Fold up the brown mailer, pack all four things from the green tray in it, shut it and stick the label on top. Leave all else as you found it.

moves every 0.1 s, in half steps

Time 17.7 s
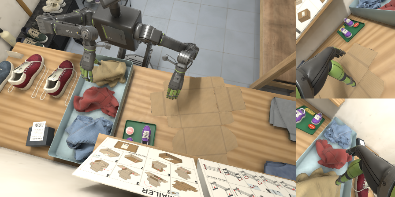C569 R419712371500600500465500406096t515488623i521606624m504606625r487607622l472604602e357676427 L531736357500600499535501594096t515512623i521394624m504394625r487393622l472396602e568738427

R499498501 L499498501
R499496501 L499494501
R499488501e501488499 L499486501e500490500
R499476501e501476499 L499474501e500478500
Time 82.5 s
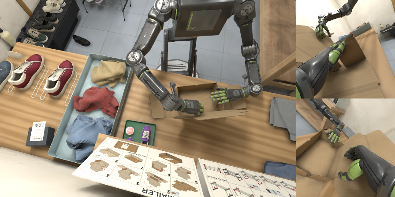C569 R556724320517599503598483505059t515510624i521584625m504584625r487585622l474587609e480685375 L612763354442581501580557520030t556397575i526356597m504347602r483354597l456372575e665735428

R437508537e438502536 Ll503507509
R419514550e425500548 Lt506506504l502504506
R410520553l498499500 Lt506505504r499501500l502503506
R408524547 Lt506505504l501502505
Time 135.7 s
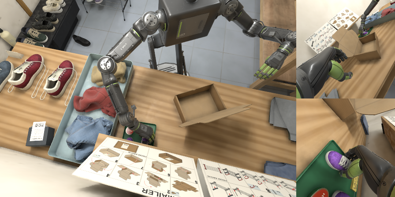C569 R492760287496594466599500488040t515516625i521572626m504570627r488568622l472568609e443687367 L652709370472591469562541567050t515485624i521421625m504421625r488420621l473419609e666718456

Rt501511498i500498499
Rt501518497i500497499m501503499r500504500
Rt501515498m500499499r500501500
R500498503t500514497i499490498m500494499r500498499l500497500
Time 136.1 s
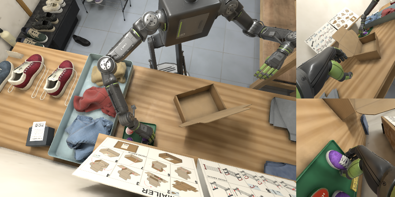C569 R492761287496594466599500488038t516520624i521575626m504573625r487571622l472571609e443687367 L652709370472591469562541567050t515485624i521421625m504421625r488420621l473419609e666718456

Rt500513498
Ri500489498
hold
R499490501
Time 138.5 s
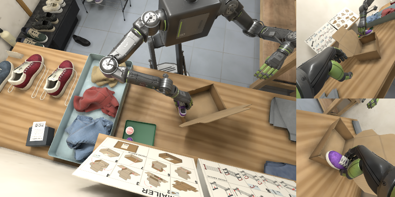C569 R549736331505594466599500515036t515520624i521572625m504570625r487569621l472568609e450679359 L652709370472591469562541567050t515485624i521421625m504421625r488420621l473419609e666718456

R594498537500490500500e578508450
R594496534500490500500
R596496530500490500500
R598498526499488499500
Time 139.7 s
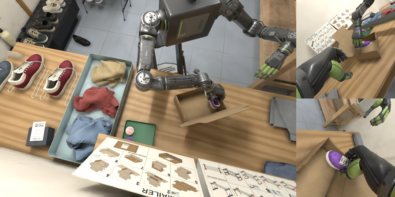C569 R594736342510594467595500531036t515520624i521572625m504570625r487569621l472568609e491683344 L652709370472591469562541567050t515485624i521421625m504421625r488420622l473419609e666718457

hold
R499526501
R496554501
R493568501
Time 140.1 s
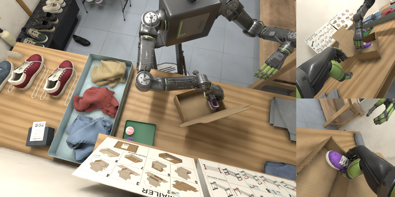C569 R594740342510594468595500531036t515520624i521572625m504570625r487569621l472568609e491687344 L652709370472591469562542567050t515485624i521421625m504421625r488420621l473419609e666718457

R494568500
R499562501
R499554501
R499540501
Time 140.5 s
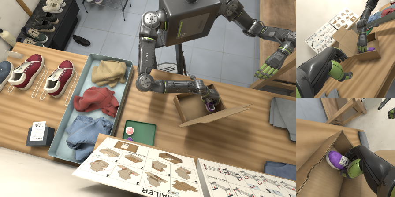C569 R593754342511594468595500531036t515520624i521572625m504570625r487569621l472568609e491695346 L652709370472591469562542567050t515485624i521421625m504421625r488420621l473419609e666718456

R499526501
R499518501
R497514500
hold
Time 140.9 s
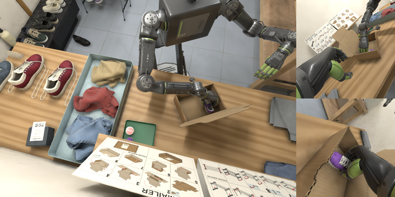C569 R593761342511594467595500531036t515520624i521572625m504570625r487569621l472568609e492697347 L652709370472591469562542567050t515485624i521421625m504421625r488420621l473419609e666718457

R497504503
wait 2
R499498501500500500500
hold
Rt499514497i499492499r500500501
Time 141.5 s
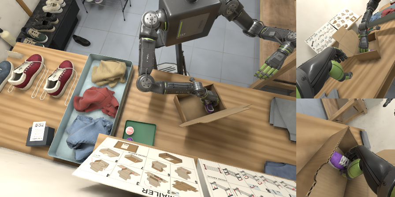C569 R594761342511594467595500531036t515520624i521572625m504570625r487569621l472568609e492698347 L652709370472591469562542567050t515485624i521421625m504421625r488420621l473419609e666718456

hold
R499498501
Rr500498500
hold
hold
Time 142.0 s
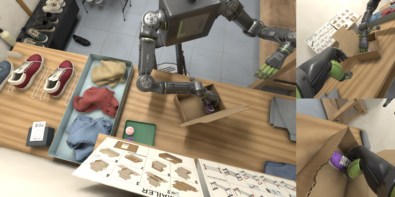C569 R594760342511594467595500531036t514520624i520572625m504570625r487569622l472568609e492697347 L652709370472591469562542567050t515485624i521421625m504421625r488420622l473419609e666718456

Rt501513498r501498499
R496500501t500506499i500496499m500498499r500499500
R496504501t500499500i500501500m500501500r500501500
R496504501t500498500i500503500m500503500r500503500l500503500
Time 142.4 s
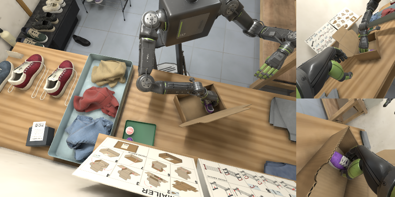C569 R593761342511594467595499531038t514519624i520573625m504571625r487570622l472568609e492698347 L652709370472591469562542567050t515485624i521421625m504421625r488420621l473419609e666718456

R496504501500500503500t500496500i500504500m500505500r500505500l500505500
Rt500494500i500506500m500508500r500510500l500513500
R499498501500500500500t500496500i500505500m500508500
Ri500503500m501507500
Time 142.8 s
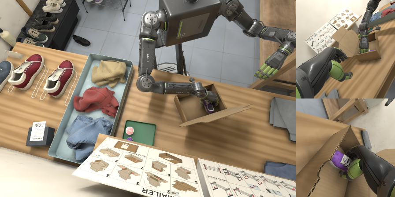C569 R593762342510594467595500531050t514514624i520580625m504579625r487579622l472581610e492698347 L652709370472591469562542567050t515485624i521421625m504421625r488420621l473419609e666718456

Rt501500500i501500500m501505500
hold
Ri500499500m500501500
R499494501t500501500
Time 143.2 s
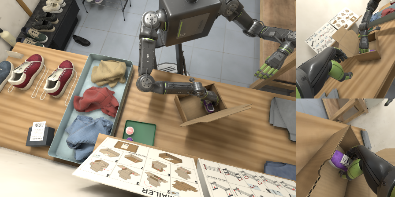C569 R593761342510594467595500531052t515514624i521579626m504582625r487580622l472582610e492698347 L652709370472591469562542567050t515485624i521421625m504421625r488420621l473419609e666718456

R499488501m500499500
R499474501
R497456503m500499501
R497430503m500498500
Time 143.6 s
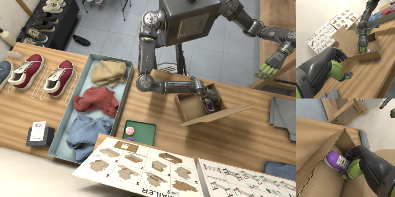C569 R593755342510594467595500531050t515515624i521579625m504581626r487580622l472582610e491695347 L652709370472591469562542567050t515485624i521421625m504421625r488420621l473419609e666718457

R497406503
R482406495500502500500
R457426485499504501500
R431452473497506500500e436462503
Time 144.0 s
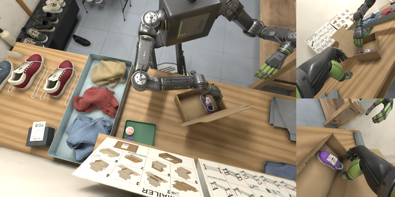C569 R588737340510594466596501529049t515515624i521579625m504580625r487580622l472582610e486686345 L652709370472591469562542567050t515485624i521421625m504421625r488420622l473419609e666718457

R410474465496510498500
R398490460496512498500
R396494458494512500500
R400496460496510501500
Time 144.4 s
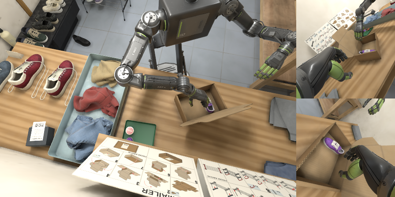C569 R568735331508592462598501522049t515515624i521579625m504579625r487580622l472582610e467682350 L652709370472591469562542567050t515485624i521421625m504421625r488420622l473419609e666718456

R400496460497510500500
R399496458497512500500
R398498460494512500500
R398498460494512500500e435484550
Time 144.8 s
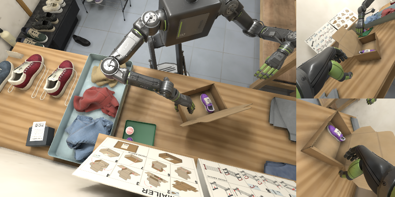C569 R544734321504591459599501513049t515515624i521579625m504579625r487580622l472582610e450680360 L652709370472591469562542567050t515485624i521421625m504421625r488420621l473419609e666718457

R399498458496512501500e442482549
R401496457496512501500e449484548
R398498457494512500500
R400498460494510500500
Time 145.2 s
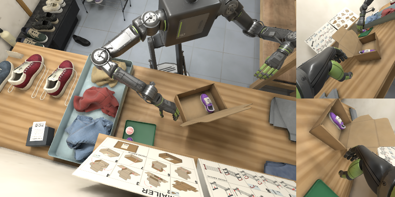C569 R525734313501590456600501505049t515515624i521579625m504579625r487580622l472582610e438676371 L652709370472591469562542567050t515485624i521421625m504421625r488420622l473419609e666718456

R399496458494510500500
R399498458497512500500
R399498458497512500500
R400498460494512500500
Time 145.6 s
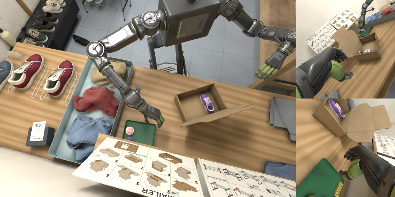C569 R500734302497588453600501495049t515515624i521579625m504579625r487580622l472582610e431675380 L652709370472591469562541567050t515485624i521421625m504421625r488420621l473419609e666718456

R399496458494512500500
R399496458494512500500
R399498458494512500500
R407498462496510501500
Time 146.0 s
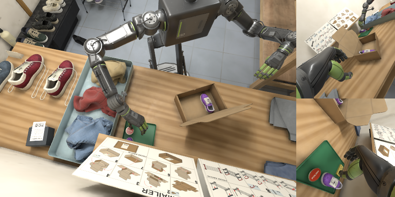C569 R478734293493587450599500486049t515515624i521579625m504579625r487580622l472582610e428674385 L652709370472591469562541567050t515485624i521421625m504421625r488420621l473419609e666718456

R421498468496508501500
R449498478
R478496493499502501500
hold
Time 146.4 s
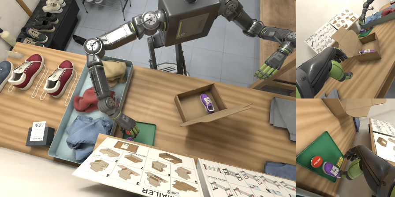C569 R468734289492586449599500484049t515515624i521579625m504579625r487580622l472582610e428675385 L652709369472591469562541567050t515485624i521421625m504421625r488420621l473419609e666718456

hold
R501498501
hold
R499502499t500493500i500507500m500507500r500507500l500507500
R497518487t500492500i500508500m500508500r500508500l501505500
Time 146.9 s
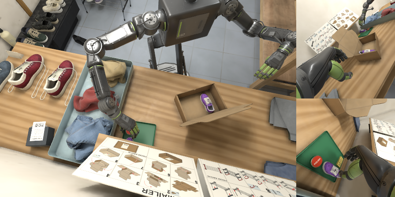C569 R468734289491586449599500484052t515513624i521580626m504581625r487581622l472584610e428675385 L652709370472591469562541567050t515485624i521421625m504421625r488420621l473419609e666718456

R496536474500498500500e517512471
R495550464500496500500l500502499e527516458
R493554458
R492554461t500499500l500502500
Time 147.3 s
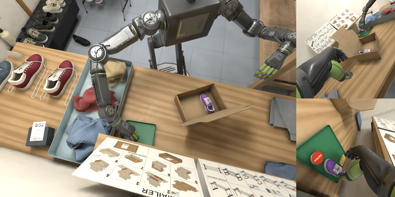C569 R467744281492586449599500485065t515507624i521587626m504587625r487588622l473589609e434679376 L652709369472591469562541567050t515485624i521421625m504421625r488420622l473419609e666718456

R491550465l500501500
R491546468
R493542471
R496532477
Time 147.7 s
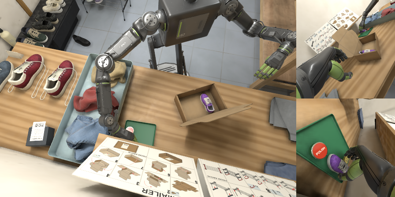C569 R465755274493586449599500486066t515506624i521587626m504587625r487588622l473587610e441686369 L652709370472591469562541567050t515485624i521421625m504421625r488420621l473419609e666718456

R497522484
R498516489
R498512491
hold
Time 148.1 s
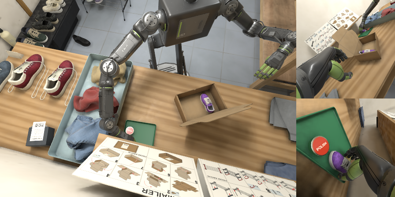C569 R465760271492586449599500486066t515506624i521587626m504587625r487588622l473587610e446690365 L652709370472591469562541567050t515485624i521421625m504421625r488420621l473419609e666718456

R500500500
hold
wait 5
Rt500508500i500493500m500493500r500493500l499497499
Rt500513500i500489500m500488500r500488500l499492499
